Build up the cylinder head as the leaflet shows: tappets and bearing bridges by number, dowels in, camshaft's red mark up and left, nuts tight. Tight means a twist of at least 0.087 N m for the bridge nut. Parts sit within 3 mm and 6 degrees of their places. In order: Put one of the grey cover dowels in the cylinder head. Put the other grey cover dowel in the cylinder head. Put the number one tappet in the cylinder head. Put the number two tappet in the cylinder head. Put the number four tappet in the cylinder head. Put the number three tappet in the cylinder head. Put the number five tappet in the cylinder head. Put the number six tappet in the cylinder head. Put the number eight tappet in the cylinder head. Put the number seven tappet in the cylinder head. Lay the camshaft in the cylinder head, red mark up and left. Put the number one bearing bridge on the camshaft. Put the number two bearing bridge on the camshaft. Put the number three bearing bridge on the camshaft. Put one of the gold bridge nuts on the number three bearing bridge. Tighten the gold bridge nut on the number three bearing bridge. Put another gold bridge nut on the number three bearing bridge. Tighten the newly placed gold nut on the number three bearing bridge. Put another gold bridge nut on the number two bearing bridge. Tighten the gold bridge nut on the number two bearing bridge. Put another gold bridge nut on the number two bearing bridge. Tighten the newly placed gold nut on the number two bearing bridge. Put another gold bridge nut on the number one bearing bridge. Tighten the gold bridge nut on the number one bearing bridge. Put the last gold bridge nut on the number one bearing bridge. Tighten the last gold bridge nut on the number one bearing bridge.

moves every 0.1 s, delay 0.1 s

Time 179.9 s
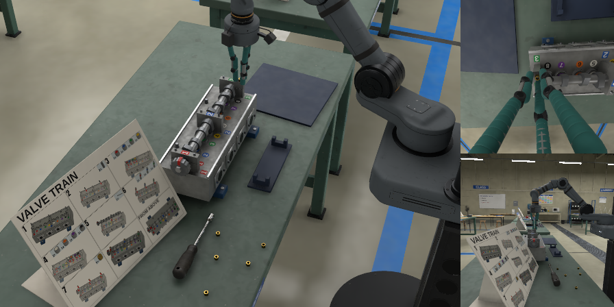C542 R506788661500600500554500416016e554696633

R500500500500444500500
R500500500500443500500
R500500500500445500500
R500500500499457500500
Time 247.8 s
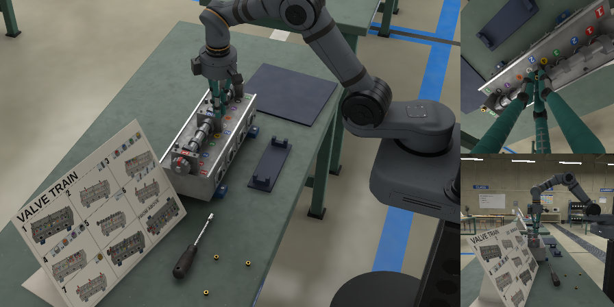C542 R491788619501600500459500409008e541693597

R500500500501557500500
R500500500501556500500
R501500500501556500500
R501500500500556500500
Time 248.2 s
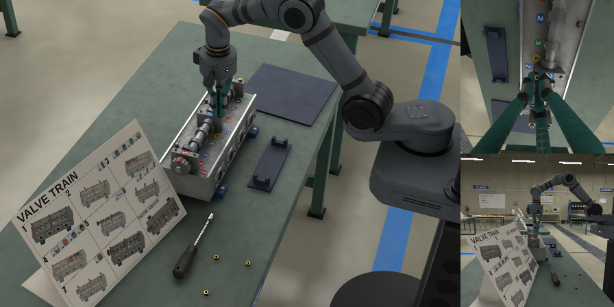C542 R491788619501600500404501472008e541695595

R501500500500557500500
R501500500501557500500
R501500500501556500500e499507492
R501500500500556500500
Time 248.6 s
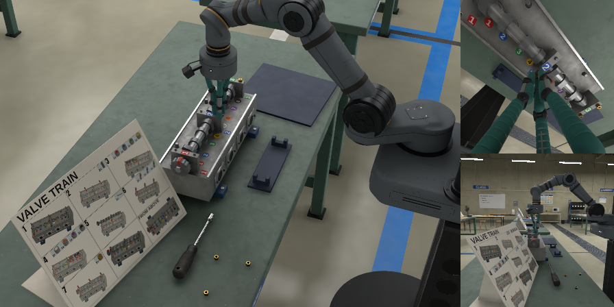C542 R491788619500600500417501555008e540697593

R501500500501557500500
R501499500500554500500
R501499500500543500500
R501499500500530499500
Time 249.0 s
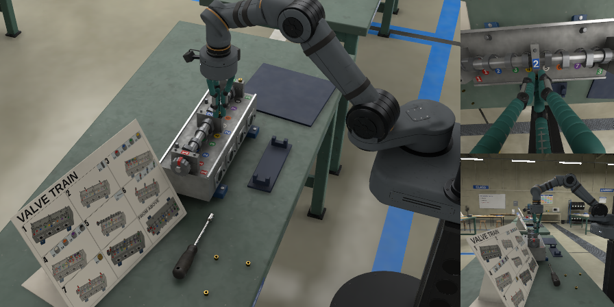C542 R491788619500600499484501599008e541698591

R501499500500515499500
hold
hold
R501499500500500500510
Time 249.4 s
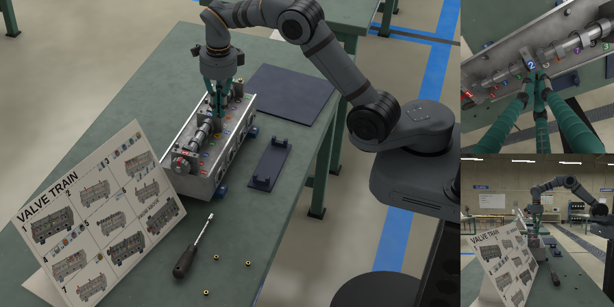C542 R491788619501600500504500600008e540699591

R501499500500500500508
hold
hold
R499501500500497500500
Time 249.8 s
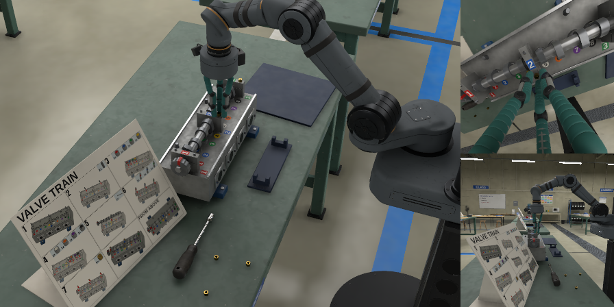C542 R491788619500600500505500600016e540699591

R499500500500485500500
R500500500500471500500
R500500500500458500500
R500500500500448500500
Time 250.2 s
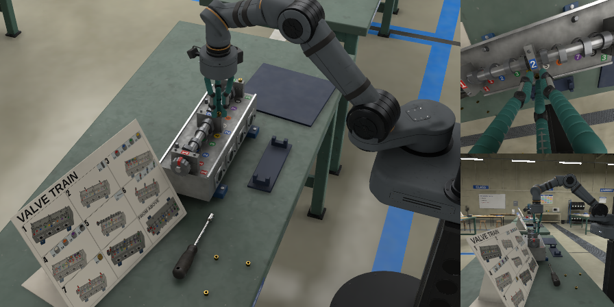C542 R491788619501600500473500596016e540698592

R500500500500444500500
R500500500500444500500
R500500500500444500500
R500500500499444500500
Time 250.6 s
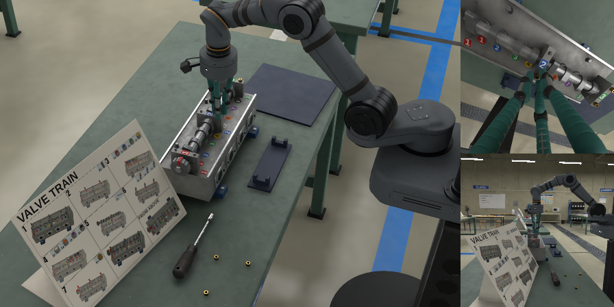C542 R491788619501600500410500543016e541695593

R500500500499444500500
R500500500500443500500
R500500500500443500500
R500500500499444500500
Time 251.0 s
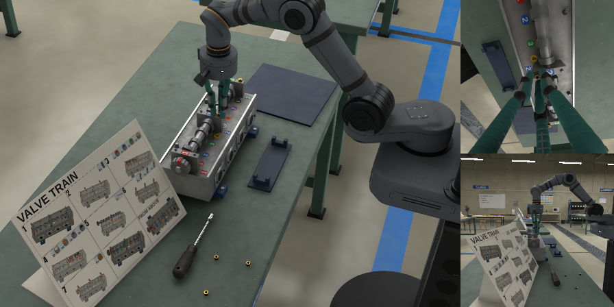C542 R491788619500600500409501459016e541694595

R500500500499444500500
R500500500500444500500
R500500500500444500500
R500500500500443499500
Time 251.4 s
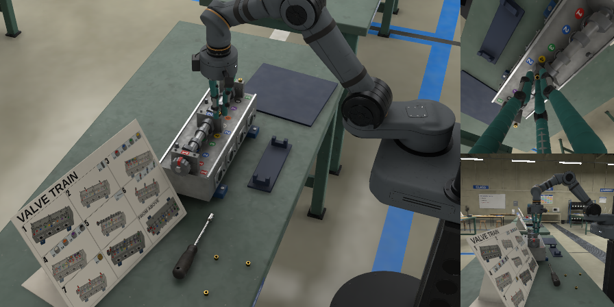C542 R491788619500600500472500404016e542692598

R500500500500443499500e500500503
R500500500499444500500
R500500500499444500500
R500500500500444500500
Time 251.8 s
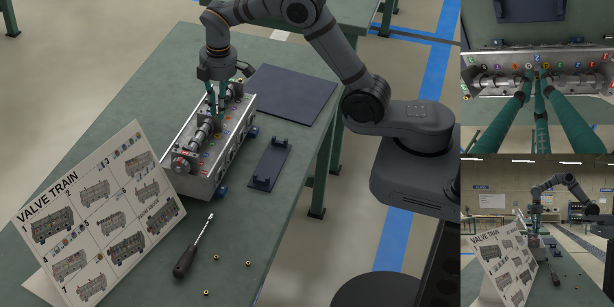C542 R491788619500600500555500417016e542692600

R500500500500444500500
R500500500500443500500
R500500500500444500500
R500500500499446499500
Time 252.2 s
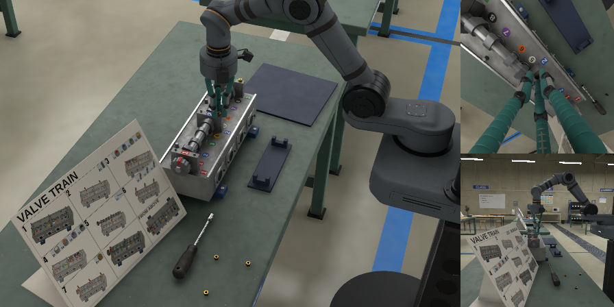C542 R491788619500600500598500478016e543691602

R500500500499457499500
R500501500500470500483
R500500500500485501500
R500499500500496500500
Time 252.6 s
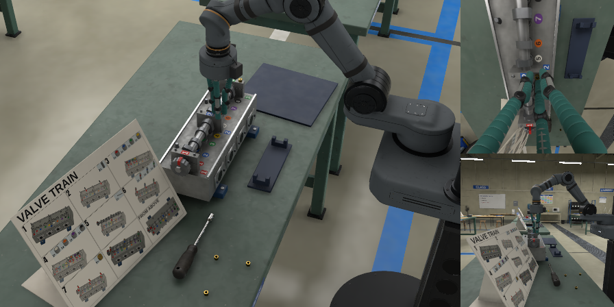C542 R491788619501600500589499545015e543692604

R500500500
R500501500500500500500
hold
hold
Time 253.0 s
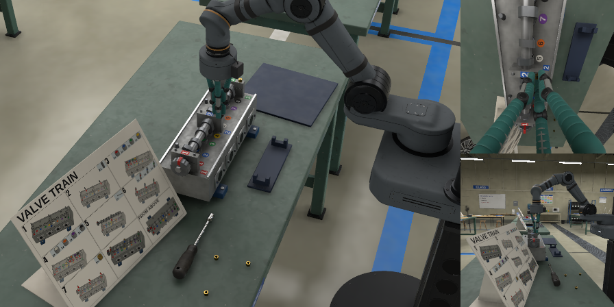C542 R491788619501600500589499547009e543692604

hold
R501500500500503500500
R500500500500515500500
R500500500500529500500e497500494
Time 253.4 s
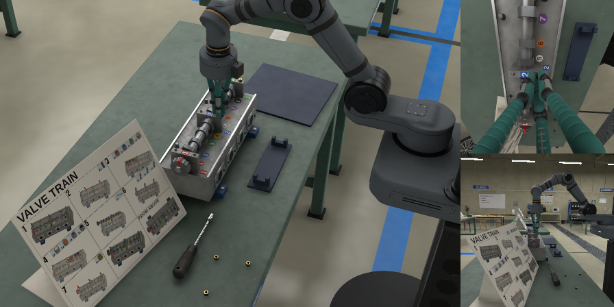C542 R491788619500600500591500542008e543692604

R500500500500542500500
R500500500500552500500
R501500500500556500500
R501500500500556500500
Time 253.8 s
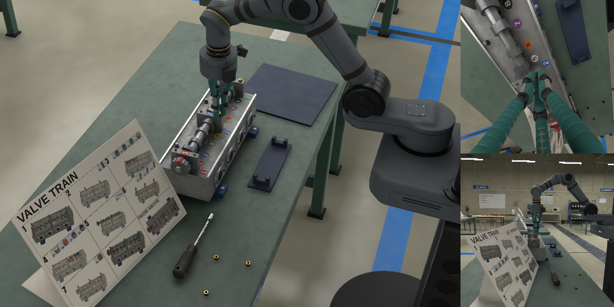C542 R491788619500600500599500485008e542692602

R501500500500556500500
R501500500500556500500
R501500500500557500500
R501500500500557500500
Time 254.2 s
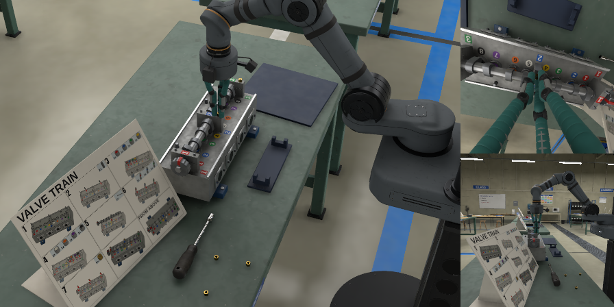C542 R491788619500600500544500410008e542692599

R501500500500556500500
R501500500500556500500
R501500500500557500500
R501500500500557500500
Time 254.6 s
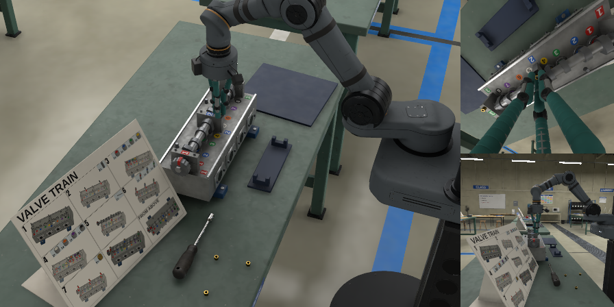C542 R491788619500600500459500409008e541693597

R501500500500556500500
R501500500500556500500
R501500500500557500500
R501500500500557500500e498506493
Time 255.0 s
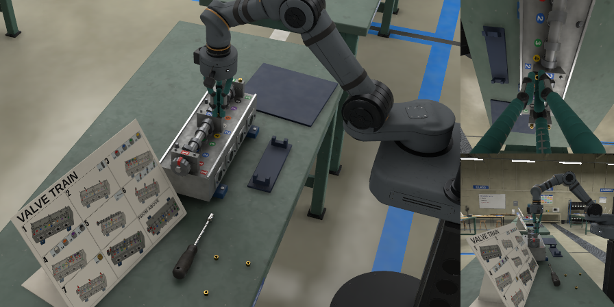C542 R491788619500600500404500472008e541694595

R501500500500556500500
R501500500501556499500
R501500500500557499500
R501500500500557500500
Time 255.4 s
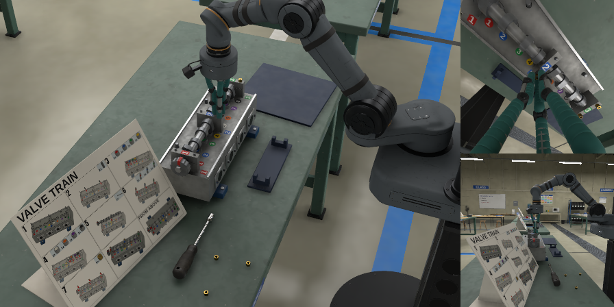C542 R491788619501600500417501556008e540697593

R501500500501556500500
R501500500501554500500
R501500500500543500500
R501500500500530500500
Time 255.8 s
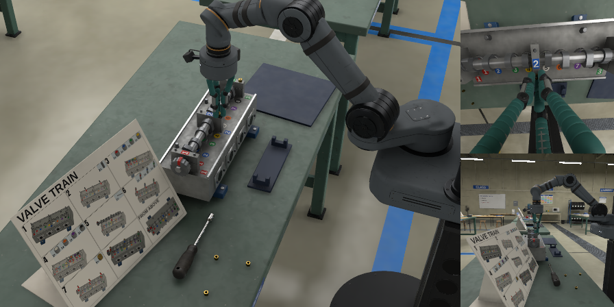C542 R491788619500600500477500597008e540698591

R501500500500515499500
R501500500500504499500
hold
R501500500500500500500
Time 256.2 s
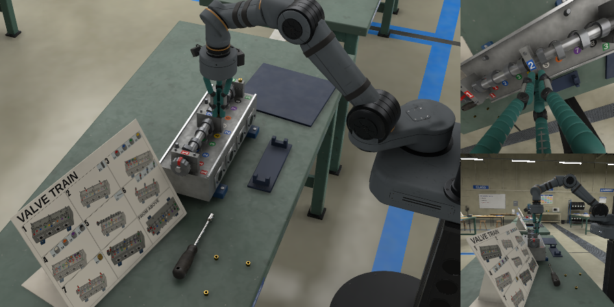C542 R491788619501600500505500600008e540699591

hold
R501500500500499500510
R501500500500499500508
hold
hold
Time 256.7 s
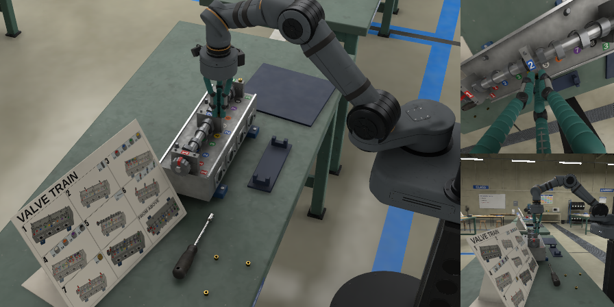C542 R492788619500600500505500600016e540699591

R499500500500497500500
R499500500500485500500
R500500500500471500500
R500500500500458500500
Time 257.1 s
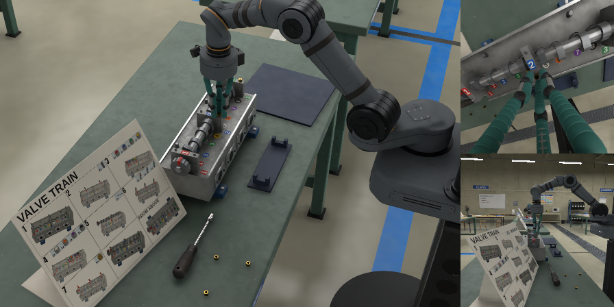C542 R491788619501600500495500600016e540698591

R500500500500448500500
R500500500500444500500
R500500500499444500500
R500499500499444500500
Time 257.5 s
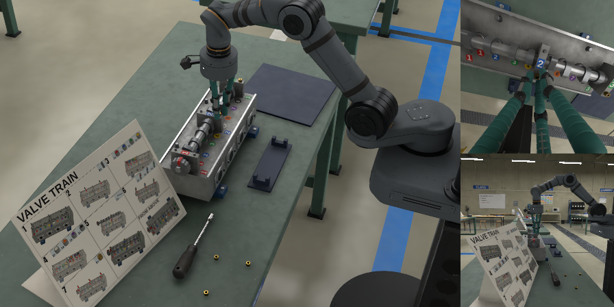C542 R491788619501600500421500562016e540696593

R500500500500443500500
R500500500500443500500
R500500500500444500500
R500500500500444500500
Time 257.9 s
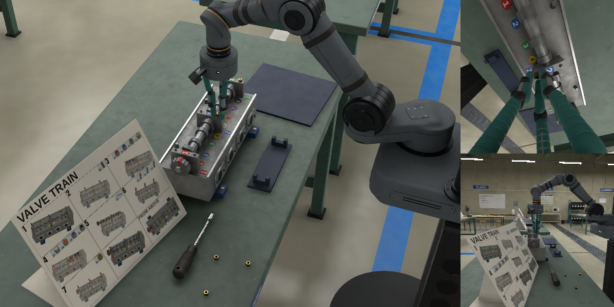C542 R491788619501600500400501490016e541694595

R500500500499444500500e500500503
R500500500499444499500
R500500500500444500500
R500500500500443500500
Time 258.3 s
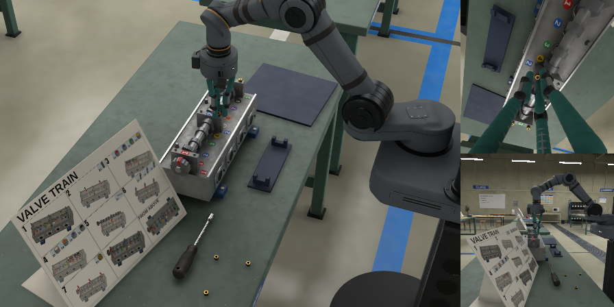C542 R491788619501600500452501412016e541693596

R500500500500443500500
R500501500499444499500
R500500500499444499500
R500500501500444500500
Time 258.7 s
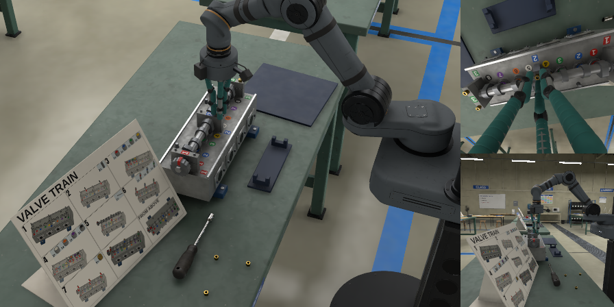C542 R491788619501600500536500407016e541692599

R500500500500443500500
R500500499499444500500
R500500500499444500500
R500500501500443500500
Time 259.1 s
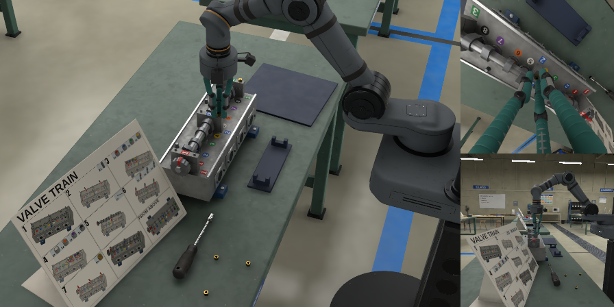C542 R491788619501600500594499467016e542692602

R500500500500446500500
R500500500500457500500
R500500500500470500483
R500500500500485500500
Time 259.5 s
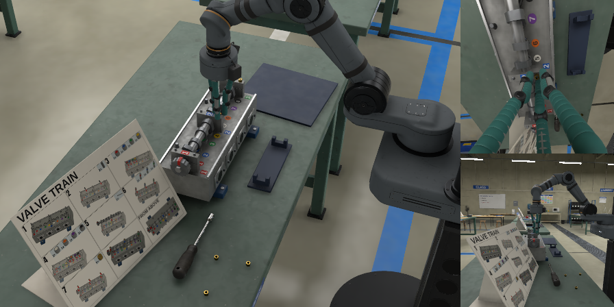C542 R491788619501600500592499539016e543691604

hold
hold
hold
hold
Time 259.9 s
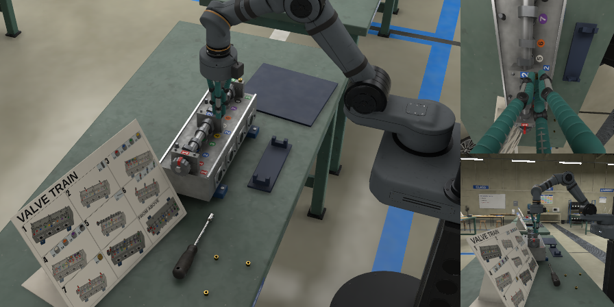C542 R491788619500600500589499546009e543691604

hold
hold
R501500500499502500500
R501500500500514500500
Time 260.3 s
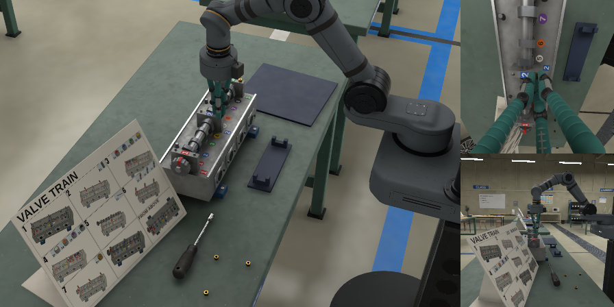C542 R491788619500600500589499546008e543691604

R501500500500529500500
R501500500500543500500
R501500500500552499500e496501492
R501500500500555499500
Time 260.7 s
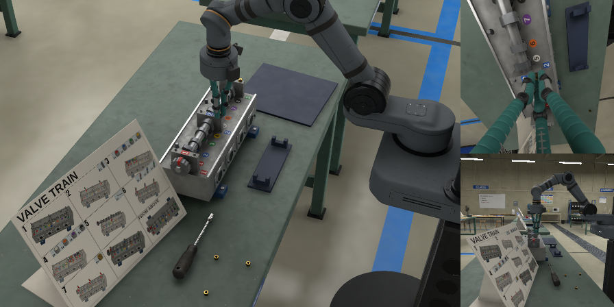C542 R491788619500600500600500506008e543691603

R501500500500556500500
R501500500500557500500
R501500500500557500500
R501500500500556500500
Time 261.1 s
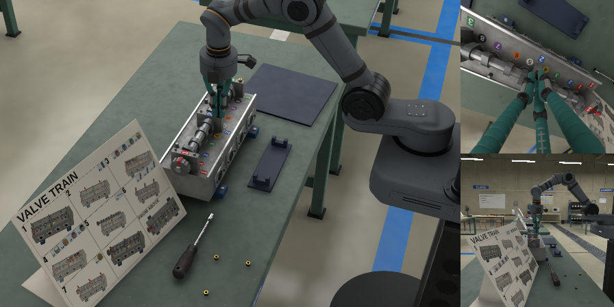C542 R491788619500600500562500421008e542692599

R501500500500556500500
R501500500500557500500
R501500500500556500500
R501500500500556500500
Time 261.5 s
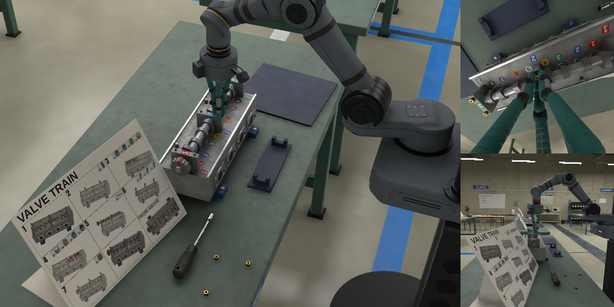C542 R491788619500600500480500402008e541693597

R501500500500557500500
R501500500500557500500
R501500500500556500500
R501500500500556500500
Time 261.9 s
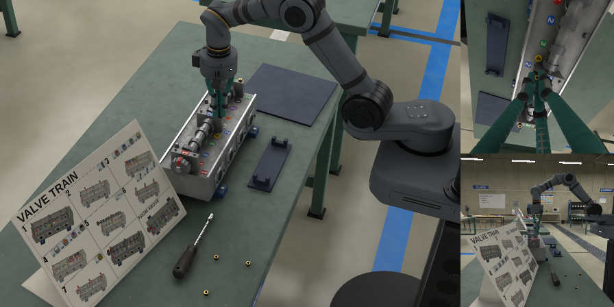C542 R491789619500600500412500452008e541694595

R501500500500557500500e498507493
R501500500500556500500
R501500500500556500500
R501500500500557499500
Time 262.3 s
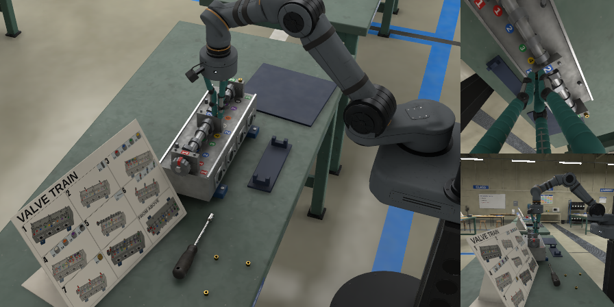C542 R491789619500600500407500536008e541696593

R501500500500557499500
R501500500501556500500
R501500500501554500500
R501500500500543500500
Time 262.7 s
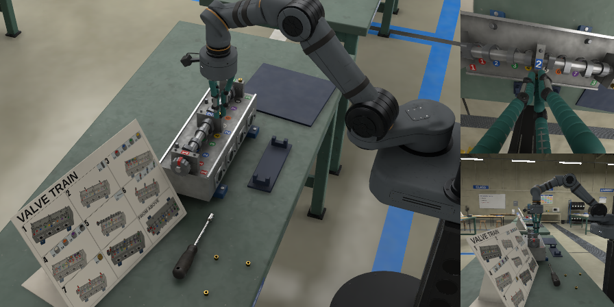C542 R491789619500600500467500594008e540698591

R501500500500530499500
R501500500500515499500
hold
R501500500500500500500
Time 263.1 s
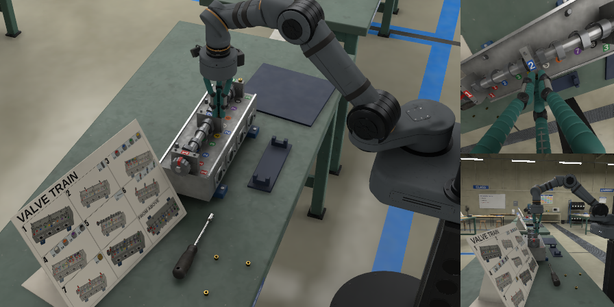C542 R491789619501600500504500600008e540699591

hold
R501500500500500500510
R501500500500500500508
hold
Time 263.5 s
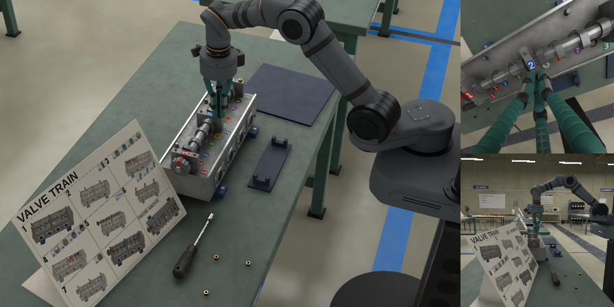C542 R491789619501600500505500600013e540699591

hold
R499500500500497500500
R499500500500485500500
R500499500500471500500
